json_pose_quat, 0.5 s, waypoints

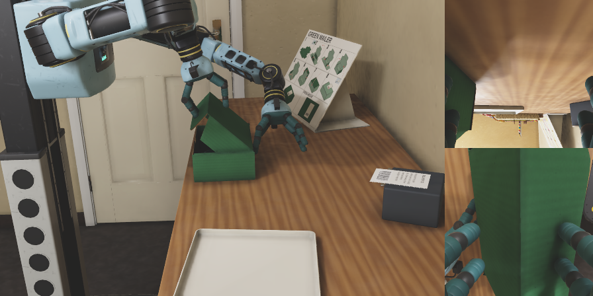R 383 -16 171, 29 0 -96, -96 -2 -29, 67, tips 19 -41 131, 19 42 131, -19 42 131, -19 -41 131. L 564 -8 51, 3 -75 -67, 100 3 1, 112, tips 18 66 131, 19 -66 131, -19 -65 131, -19 66 131. Base. Camera 460 -1335 534, -4 94 -34, 100 2 -5
{"right": {"position": [0.383, -0.016, 0.171], "rotation": [0.102, -0.708, 0.691, -0.102], "gripper": 0.067, "thumb": [0.019, -0.041, 0.131], "index": [0.019, 0.042, 0.131], "middle": [-0.019, 0.042, 0.131], "ring": [-0.019, -0.041, 0.131]}, "left": {"position": [0.564, -0.008, 0.051], "rotation": [0.296, 0.636, 0.654, -0.282], "gripper": 0.112, "thumb": [0.018, 0.066, 0.131], "index": [0.019, -0.066, 0.131], "middle": [-0.019, -0.065, 0.131], "ring": [-0.019, 0.066, 0.131]}, "base": [0.000, 0.000, 0.000]}

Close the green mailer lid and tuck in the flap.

{"right": {"position": [0.382, -0.016, 0.133], "rotation": [0.104, -0.708, 0.691, -0.102], "thumb": [0.019, -0.042, 0.131], "index": [0.019, 0.041, 0.132], "middle": [-0.019, 0.041, 0.131]}, "left": {"position": [0.564, -0.009, 0.051], "thumb": [0.019, 0.066, 0.131], "middle": [-0.019, -0.066, 0.131]}}
